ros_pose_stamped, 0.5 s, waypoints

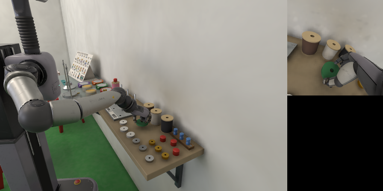R 537 -116 37, 3 34 -94, 100 -8 0, 33, tips 13 7 105, 12 68 105, 5 37 55, -9 34 49. Base. Camera 491 -835 462, 7 92 -38, 100 -7 -1
pose: {position: {x: 0.5368, y: -0.1164, z: 0.0375}, orientation: {x: -0.723, y: -0.669, z: -0.128, w: 0.118}}
gripper: {position: 0.0329}
thumb: {thumb_x: 0.0128, thumb_y: 0.0066, thumb_z: 0.1045}
index: {index_x: 0.0121, index_y: 0.0675, index_z: 0.1052}
middle: {middle_x: 0.0054, middle_y: 0.0369, middle_z: 0.0549}
ring: {ring_x: -0.0086, ring_y: 0.0342, ring_z: 0.0493}
base: {forward: 0.0000, left: 0.0000, turn_left: 0.000}

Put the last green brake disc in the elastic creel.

pose: {position: {x: 0.5195, y: -0.0406, z: 0.1195}, orientation: {x: -0.679, y: -0.713, z: -0.118, w: 0.125}}
gripper: {position: 0.0180}
thumb: {thumb_x: 0.0137, thumb_y: 0.0249, thumb_z: 0.1025}
index: {index_x: 0.0137, index_y: 0.0499, index_z: 0.1022}
middle: {middle_x: 0.0055, middle_y: 0.0379, middle_z: 0.0523}
ring: {ring_x: -0.0086, ring_y: 0.0357, ring_z: 0.0467}
base: {forward: 0.0000, left: -0.0003, turn_left: 0.000}
